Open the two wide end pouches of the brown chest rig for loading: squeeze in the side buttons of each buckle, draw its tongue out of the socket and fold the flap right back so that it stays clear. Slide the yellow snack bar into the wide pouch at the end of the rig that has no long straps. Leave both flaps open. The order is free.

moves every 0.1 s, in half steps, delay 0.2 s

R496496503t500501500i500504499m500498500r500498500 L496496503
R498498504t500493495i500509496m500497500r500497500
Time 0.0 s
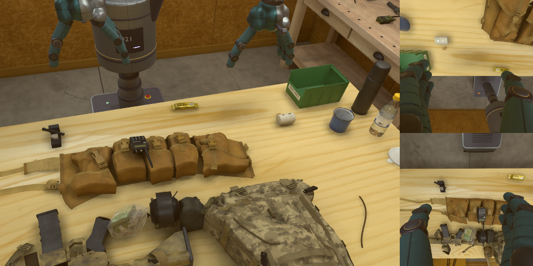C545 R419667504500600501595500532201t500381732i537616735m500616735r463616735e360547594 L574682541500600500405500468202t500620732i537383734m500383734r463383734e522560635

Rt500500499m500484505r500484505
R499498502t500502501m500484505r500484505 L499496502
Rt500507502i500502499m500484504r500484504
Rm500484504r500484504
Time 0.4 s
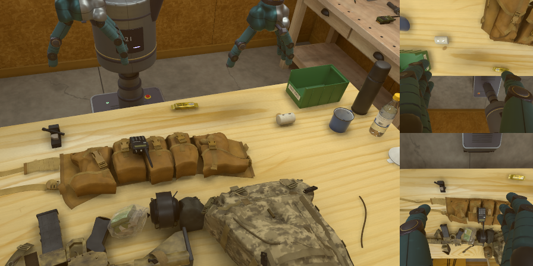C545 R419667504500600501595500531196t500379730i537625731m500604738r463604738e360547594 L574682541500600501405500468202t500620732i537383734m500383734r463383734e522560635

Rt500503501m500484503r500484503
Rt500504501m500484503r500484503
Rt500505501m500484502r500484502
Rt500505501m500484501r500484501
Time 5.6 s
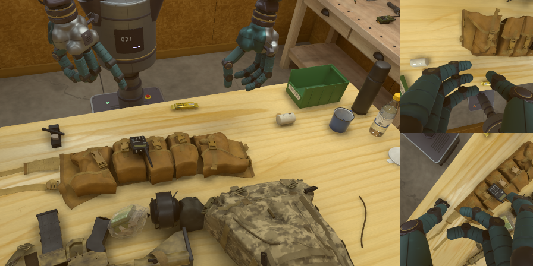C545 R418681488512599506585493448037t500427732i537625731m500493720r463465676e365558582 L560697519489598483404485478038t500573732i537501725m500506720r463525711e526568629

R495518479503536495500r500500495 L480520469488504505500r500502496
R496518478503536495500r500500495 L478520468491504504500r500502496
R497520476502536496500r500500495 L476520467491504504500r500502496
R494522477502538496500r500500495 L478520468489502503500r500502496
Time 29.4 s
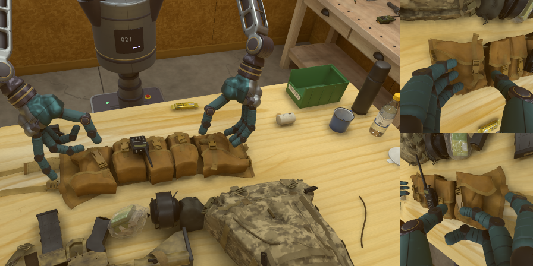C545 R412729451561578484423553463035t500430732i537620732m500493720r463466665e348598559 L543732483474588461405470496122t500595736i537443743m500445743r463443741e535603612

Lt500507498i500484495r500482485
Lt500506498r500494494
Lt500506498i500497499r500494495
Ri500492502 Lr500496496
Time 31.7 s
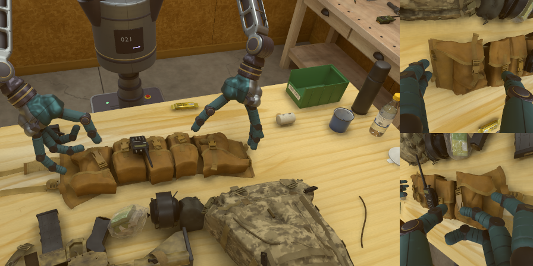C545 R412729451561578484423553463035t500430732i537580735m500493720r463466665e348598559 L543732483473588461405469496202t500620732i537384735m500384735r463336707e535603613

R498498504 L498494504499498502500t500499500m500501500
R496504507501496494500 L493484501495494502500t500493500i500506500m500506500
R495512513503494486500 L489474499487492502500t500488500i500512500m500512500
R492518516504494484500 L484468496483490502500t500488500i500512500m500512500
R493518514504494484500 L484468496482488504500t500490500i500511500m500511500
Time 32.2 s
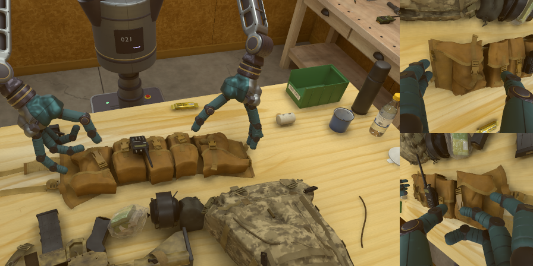C545 R412729452563576486425555463035t500430732i537578735m500494720r463466665e348599558 L542730483474587458405469494199t500615732i537387735m500388735r463336707e535601613

R496514512501494485500 L486470497484488505500t500493500i500511500m500511500
R497514510502496488500 L488470498484490505500t500494500i500511500m500511500
R497514510501498489500 L486470497484490505500t500494500i500511500m500511500
R498512508 L488470496484490505500t500493500i500511500m500511500
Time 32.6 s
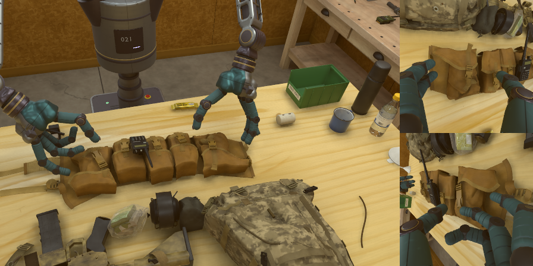C545 R411733454571569491433563461035t500430732i537578735m500494720r463466665e342609556 L539724481476581446406466490172t500603732i537403735m500403735r463336707e539594620

R499510506500500496500 L484470496484490505500t500492500i500511500m500511500
R501508503 L487470495482490504500t500492500i500511500m500511500
R501510503 L487470495482490504500t500491500i500511500m500511500
R501510503 L487472495483490507500t500491499i500511500m500512500
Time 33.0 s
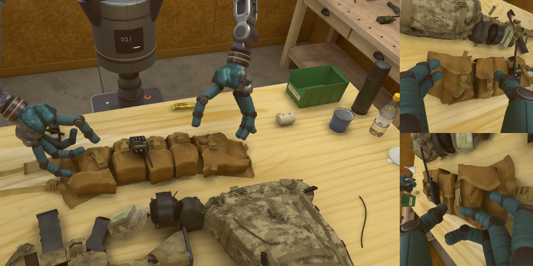C545 R411736455574566492436567461035t500430732i537578735m500494720r463466665e339614555 L536719479480573435408463487150t500595733i537416735m500417735r463336707e543591627

R501508503 L484472496483490507500t500490499i500511500m500512500
R501508503 L484470496482490504500t500490500i500512500m500512500
R502504501 L484470496482490504500t500490500i500512500m500512500
R502504501 L485470494481490506500t500489500i500512500m500512500
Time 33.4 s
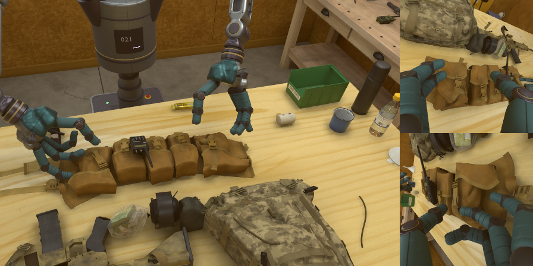C545 R411739455575566492437567461035t500430732i537578735m500494720r463466665e339617555 L533713477484565426410459484126t500585732i537429735m500431735r463336707e549591633

R504500500 L485472494481490506500t500489500i500512500m500512500
R506500501 L485474494481490506500t500489500i500512500m500512500
R507496499 L483474493482490504500t500489500i500512500m500512500
R508496497 L486478493484492505500t500488500i500512500m500512500
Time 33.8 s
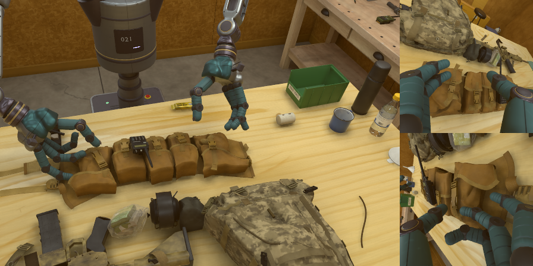C545 R412740455574566492436567461035t500430732i537578735m500493720r463466665e340618554 L530706475490554416413455481097t500572732i537445735m500446735r463336707e557598641

R511496497 L486488488484494505500t500488500i500513500m500512500
R513498496m500501501 L489502487487494504500t500488500i500511500m500506500
R515498497m500503503 L489516483t500488500i500506500m500506500
R513498496m500505504 L490526481495498502500t500488500i500503500
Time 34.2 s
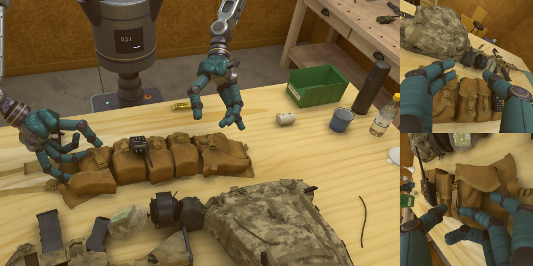C545 R413740454574566492436567461033t500430732i537578735m500491718r463466665e341619554 L527704473494546411415451481071t500559732i537460735m500460735r463336707e562608642

R513498498m500507506 L491536479t500488500
R514500498m500509506 L492542480497500501500t500487500
R514502498m500510506 L496542482497500501500t500497499i500503499m500503499r500501501
R514502498m500510505 L497540485t500491498i500509498m500509498r500507506
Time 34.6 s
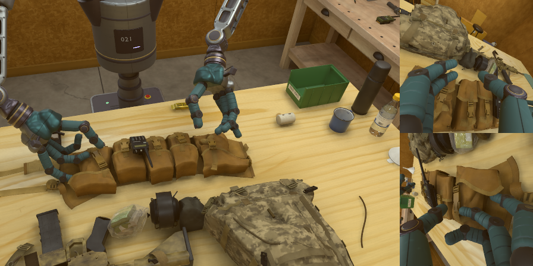C545 R415740452574566492436566461034t500430732i537578735m500492720r463466665e343620553 L526710468495544410415450481056t500547732i537462735m500463735r463336707e562615640

R513500498m500505501 L498536487t500497500i500501500m500500499r500500499
R514498498m500501499 L497530489t500493498i500503499m500503499r500503502
R514498498m500497496 L501528489t500499501i500495501m500495501r500496496
R514498498m500493495 L499526488r500497498
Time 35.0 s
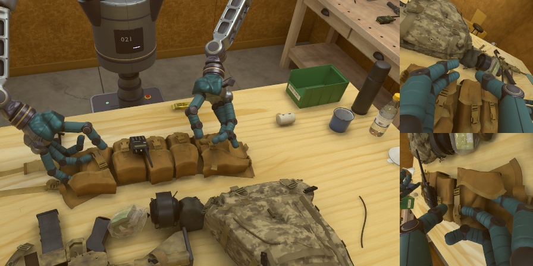C545 R418740451574567492436566461040t500430732i537578735m500498722r463466665e344621553 L525719465494543410415450481045t500540731i537467734m500467733r463340709e562626636

R513496498i500499500m500491495 L502520488
R510492498m500492498 L500514487
R511488501m500494500 L501508485
R511488501i500502500m500494500 L504504484
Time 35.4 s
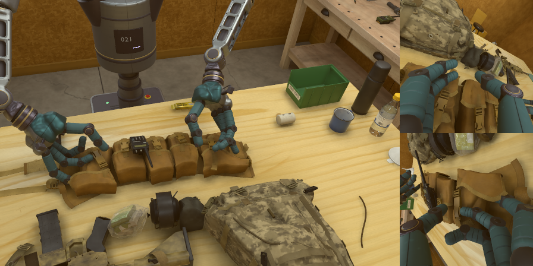C545 R419740450574567492436566461036t500430732i537577734m500494718r463466665e346622553 L525724461494543410416450481047t500539732i537464734m500464734r463335706e561632633

R510488503i500504500m500495500 L504502484
R508488502i500505500m500496499 L505500482
R508488502i500506500m500497498 L505498482
R508488502i500507500m500498496 L507496483
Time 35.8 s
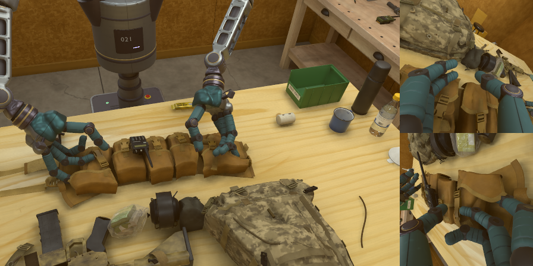C545 R420739450574567491436566461035t500430732i537577734m500493722r463466665e346620553 L525726457494543410416450481048t500539732i537463734m500463734r463336707e560635631

R507488504 L505494487
R505488503 L504494488
L501496494
L502496496
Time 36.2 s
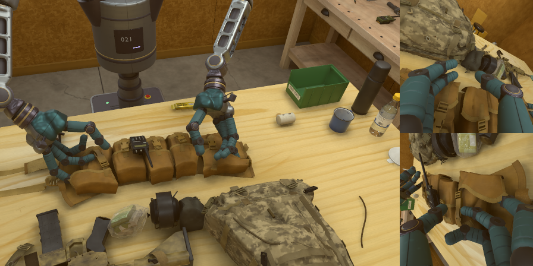C545 R421738450574567491436566461038t500430732i537580735m500496722r463466665e346619553 L527726453494543410416450481048t500539732i537463734m500463734r463336707e557635627

R504492502
hold
hold
hold
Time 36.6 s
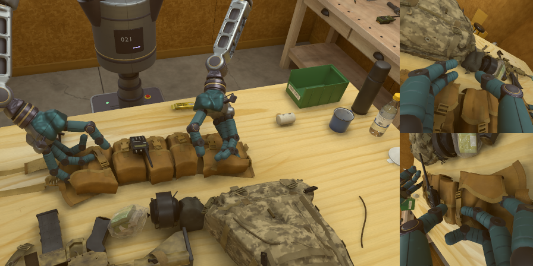C545 R421737450574567492436566461039t500430732i537581735m500497722r463466665e347619553 L527726452495543410416450481048t500539732i537463734m500463734r463336706e557635626

hold
R503494504
hold
L503496504
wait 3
R504482502 L502482496
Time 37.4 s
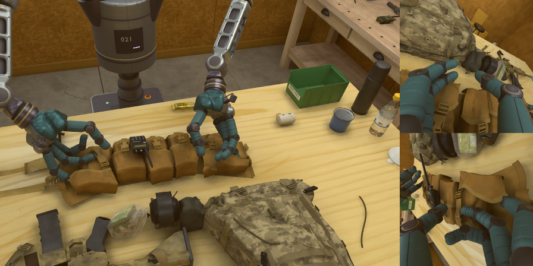C545 R421737450574567491436566461039t500430732i537581735m500497722r463466665e346619553 L527726452495543410416450481048t500539732i537463734m500463734r463336706e557635627

R505470498 L500466491
R507462495498498499500 L498458487
R508466493496498500500i500493500m500500501 L497462485
R507470490492500498500i500489500m500502501 L496466482
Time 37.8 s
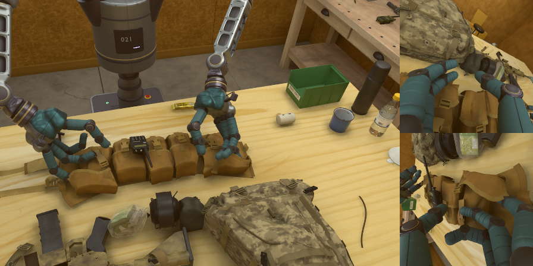C545 R421734449574566492436567461034t500430732i537583735m500493719r463466665e347618553 L527722451494543410416450481048t500539732i537463734m500463734r463336706e556633626

R508470489490500497500i500485501 L497468480
R506476492i500485500 L495474484
R505484496495498497500i500497500 L497482492
R503490499496500498500i500505500 L498490499
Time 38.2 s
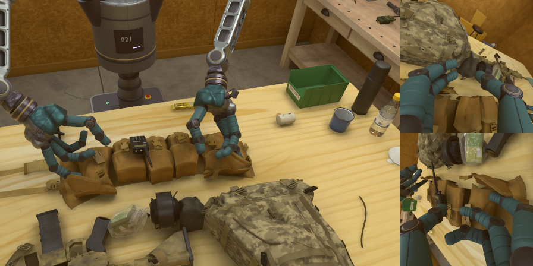C545 R423728446575565488437565457035t500430732i537571735m500494720r463466665e346615554 L526715446494543410416450481048t500539732i537463734m500463734r463336706e552626622

Ri500509500
Ri500514500
Ri500508500
R502494501498500499500i500502500 L500496500
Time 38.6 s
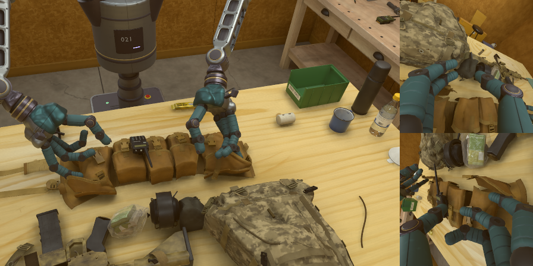C545 R423727446575565487437565456036t500430732i537575735m500494720r463466665e346614554 L526715445494543410416450481048t500539732i537463734m500463734r463336706e552625622

R505490491492500498500i500496499 L498492487
R508484480484500496500i500493499 L494488477
R510486472478500495500i500494499 L495486470
R510494469478500495500i500499500 L495488470
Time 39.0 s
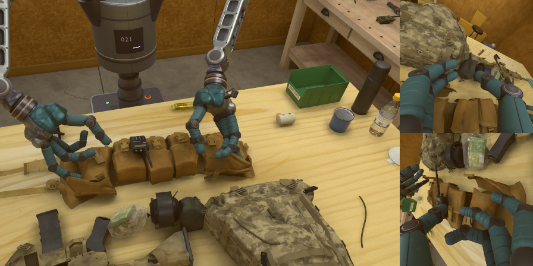C545 R424727444576563485438564454036t500430732i537579734m500494720r463466665e345614554 L526714443494543410416450481048t500539732i537463734m500463734r463336706e551626621

R507500470482500495500i500502501 L501490471
R508502468486500497500 L504494471
R509506466488502498500 L509498471
R510508467490502497500 L508500472
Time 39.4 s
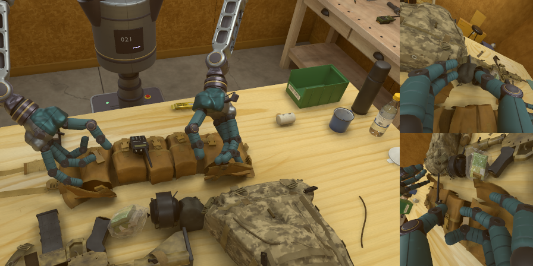C545 R426726437578558477440558445036t500430732i537577734m500494720r463466665e343617554 L526713437494543410416450481048t500539732i537463734m500463734r463336706e546625616

R509512471492502498500 L509504475
R506510471492502498500 L506506476
R506508480 L504506484
R504506488495502497500 L505502491
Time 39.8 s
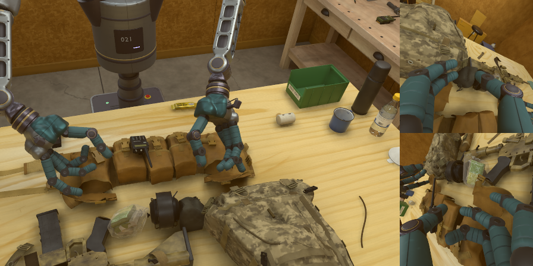C545 R428728429579556474441556442036t500430732i537578735m500494720r463466665e346626552 L527714430494543410416450482048t500539732i537463734m500463734r463336706e541628611

R502500496
L501496503
hold
hold
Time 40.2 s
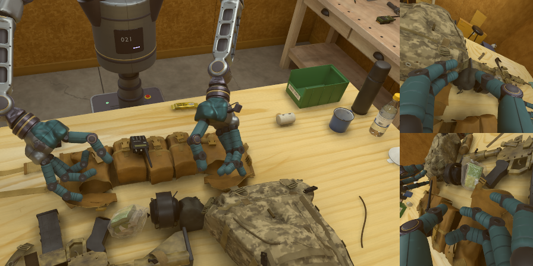C545 R428730426579554472441555440036t500430732i537578735m500494720r463466665e347632551 L528715428494543410415450481048t500539732i537463734m500463734r463336706e539630608

R503500499 L501500498
R503504495497500501500 L503502495
R504506493 L501504494
R503506495496500500500 L503504495
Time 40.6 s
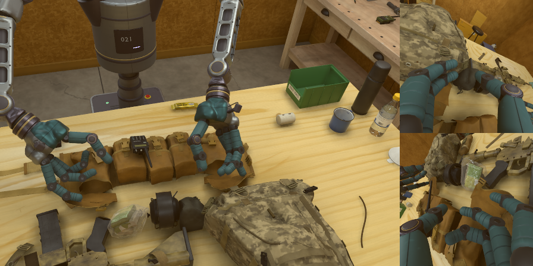C545 R428730426579554472441555440036t500430732i537578735m500494720r463466665e347632551 L528716427494543410415450481048t500539732i537463734m500463734r463336706e538630608

R502502496 L504502497
R501502498
L503502499
hold
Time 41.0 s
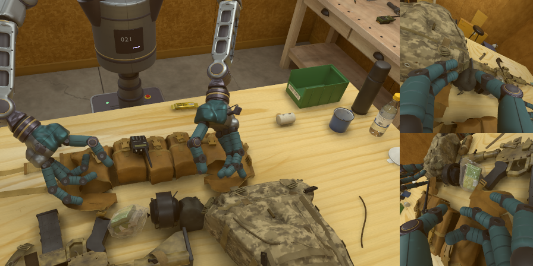C545 R429732424579554471441553439036t500430732i537578735m500494720r463466665e349636551 L528717426495544410415450480048t500539732i537463734m500463734r463336707e536631606

hold
hold
hold
hold
R504496505
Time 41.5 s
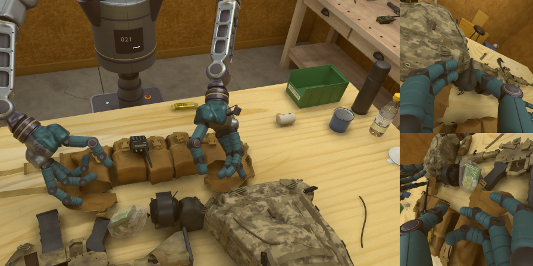C545 R429733424579554471441553439036t500430732i537578735m500494720r463466665e349637550 L528717426496545411415451479048t500539732i537463734m500463734r463336707e535630605

hold
Lr500499499
R500494504
hold
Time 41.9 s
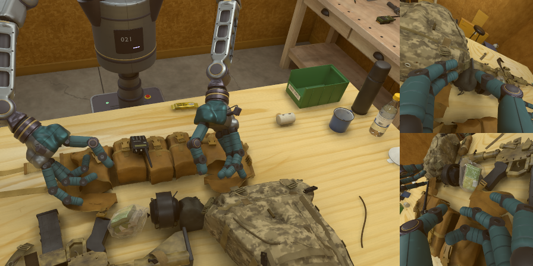C545 R429733424579554471441553439036t500430732i537578735m500494720r463466665e349636550 L528717426496544410415451480048t500539732i537463734m500463734r463336707e535630605

R500492504 L502494505
R496480512 L501474519
R492466520 L503450533
R487458525 L507430547
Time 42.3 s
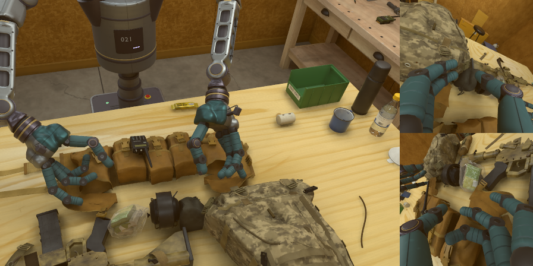C545 R429732424579554471441553439036t500430732i537578735m500494720r463466665e349636551 L528717426496544410415451480048t500539732i537463734m500463734r463336707e535630606

R488464523500500500500 L512432551
R492474516 L514446543
R495486509 L511466531
R498492504 L508482515
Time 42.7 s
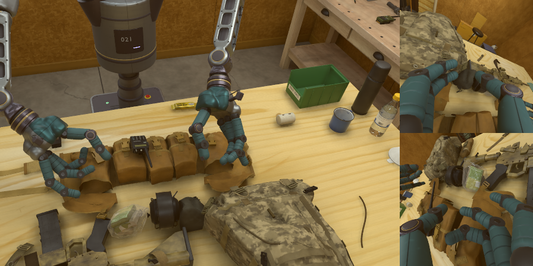C545 R427726428579553470441553439036t500430732i537578735m500494720r463466665e343626552 L529705434496543410415450480048t500539732i537463735m500463734r463336706e543620614

R500496504 L503492506
hold
hold
hold
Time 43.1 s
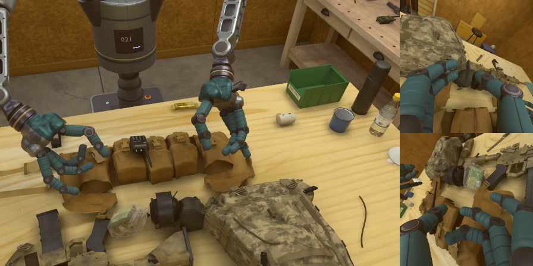C545 R426725428579553470441553439036t500430732i537578735m500494720r463466665e343624553 L530701437495543410415450481048t500539732i537463735m500463734r463336706e545615617

hold
L500496504
hold
L500496504
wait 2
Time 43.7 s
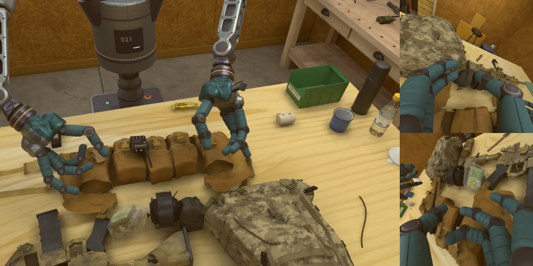C545 R426725428579553470441553439036t500430732i537578735m500494720r463466665e343624553 L530701438495543410415450481048t500539732i537463735m500463734r463336706e545615618

hold
Lt500504502i500493502m500496502
Lt500523507i500473505m500477506
Lt500548507i500424501m500450506
Lt500565501i500393480m500438501
Lt500560494i500413475m500442494
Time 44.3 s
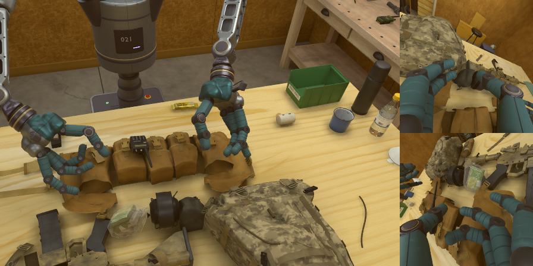C545 R426725428579553470441553439036t500430732i537578735m500494720r463466665e343624553 L530701438495543410415450481071t500550736i537448739m500451739r463336706e545615618

Li500454478m500464493
Lt500520494i500479485
Lt500508498i500484488
Lt500506498
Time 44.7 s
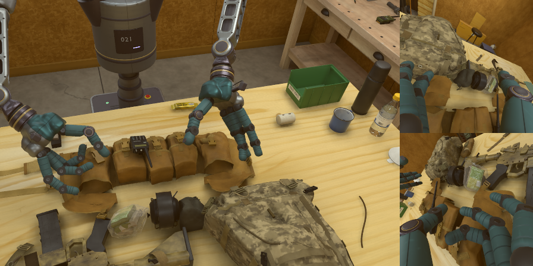C545 R426725428579553470441553439036t500430732i537578735m500494720r463466665e343624553 L530701438495543410415450481199t500613734i537350718m500386735r463336706e545615618

Lt500503499
R495490509502500501500 L502496522508502497500t500489499m500505500
R487482520504502505500 L508494554520508492500m500511500
R479476527505504507500 L513486579531512489500t500488500m500512500
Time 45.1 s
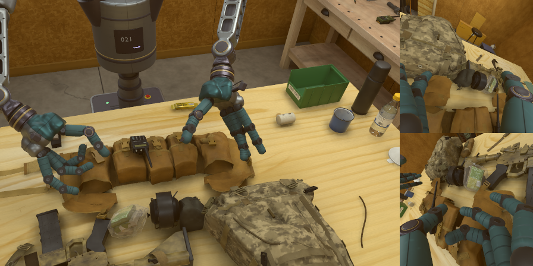C545 R426725429579554470441553439036t500430732i537578735m500494720r463466665e343624553 L530701438494544410415450481202t500619732i537336707m500384735r463336706e545615618

R481474528504504509500 L518486591536512487500t500492500m500511500
R483478525504502509500 L521486590539512486500t500493500m500511500
R485480524507502508500 L523492589541512486500t500494500m500511500
R484480526507502508500 L519496584539514486500t500494500m500511500
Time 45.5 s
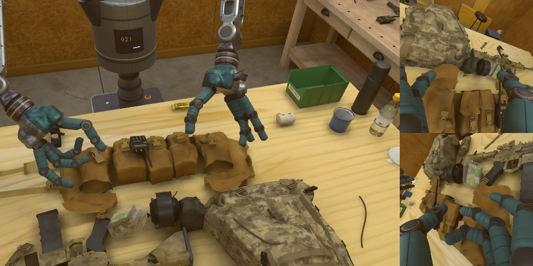C545 R422721434575558470437552443036t500430732i537578735m500494720r463466665e340612556 L533700456491562422410462480175t500603732i537336707m500400735r463335706e534588620

R484478526507502508500 L512498581533516484500t500494500m500511500
R483476527507502508500 L500506577526522484500t500493500m500511500
R483478527507502508500 L486512570517530484500t500492500m500511500
R482478526506502510500 L480518564512534486500t500492500m500511500
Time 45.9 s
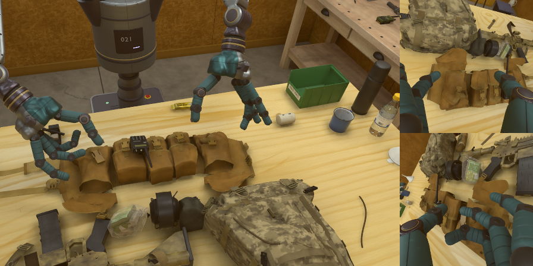C545 R419718438572563470433551446036t500430732i537578735m500494720r463466665e339605558 L536701471490576436405473483157t500597733i537336707m500412735r463335706e524576620

R484478526507500508500 L476520559509536487500t500492500m500511500
R484476526507500508500 L476520559508536489500t500492500m500511500
R483480525507502508500 L473518560506536489500t500491500m500511500
R484478526506502510500 L475518561506536489500t500491499m500512500
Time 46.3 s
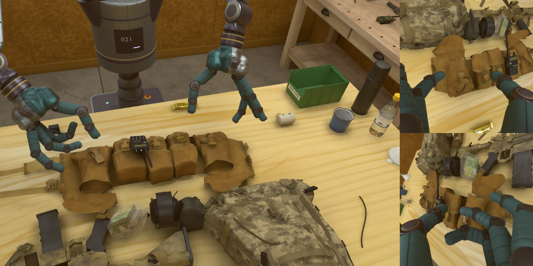C545 R414714443567569472429550450036t500430732i537578735m500494720r463466665e340594562 L530705485483582445402485508132t500587733i537336707m500427735r463335706e525571625

R483478527506502510500 L473518560507538490500t500490500m500512500
R483476525507502508500 L476516559507536490500t500490500m500512500
R481480524507502508500 L474518559507536490500t500490500m500512500
R484478526507502508500 L473518560506536489500t500490499m500512496
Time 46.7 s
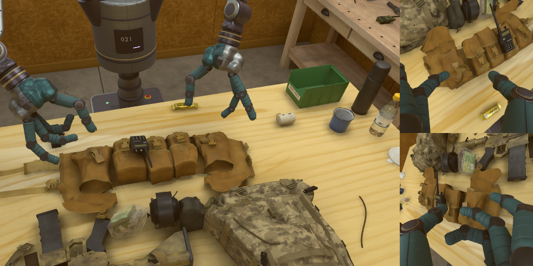C545 R410711448563573473425547454036t500430732i537578735m500494720r463466665e341587565 L525709496477585452405492531111t500579732i537336707m500439735r463335706e528570629

R483478527507502508500 L473518560507536490500t500491499m500512489
R484476526507502508500 L474518559507536490500t500489500m500511484
R483478525507502508500 L474516559506536489500t500488500m500511480
R483480525507502508500 L474518559506536489500t500488500m500504490
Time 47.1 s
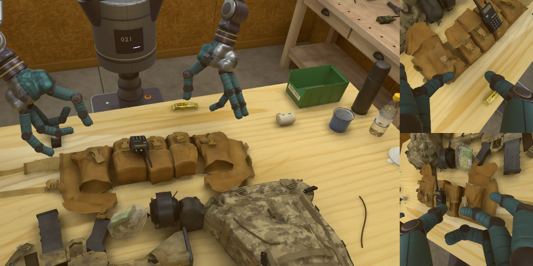C545 R406707453558577475422545458036t500430732i537578735m500494720r463466665e343580569 L520713508473588461416498554084t500568732i537336707m500455728r463335706e530569632

R483480527507502508500 L474518559506536489500t500488499m500504492
R483478525506502510500 L474518559508536489500t500488492
R483478525506502510500 L473518560508536489500t500488486
R484478526507502508500 L472516558506536488500t500489482
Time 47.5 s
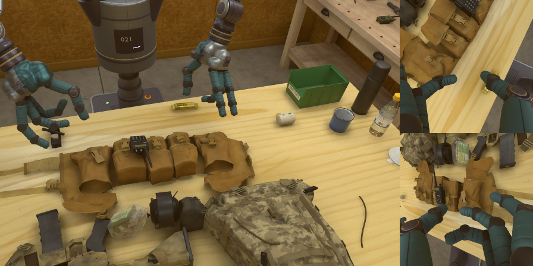C545 R402703458553582477418542462036t500430732i537578735m500494720r463466665e346572573 L513718522472592472436504576060t500552730i537336707m500464711r463335706e530567634

R483478525507502508500 L472516558506536488500t500490486m500501500r500501500
R484480526509502509500 L471516559506536488500t500493499i500503503m500507497r500504504
R484478526507502508500 L474518559506534488500t500504506i500500499m500499500r500500501
R483480523507502508500 L477522553506530489500t500502500i500500499
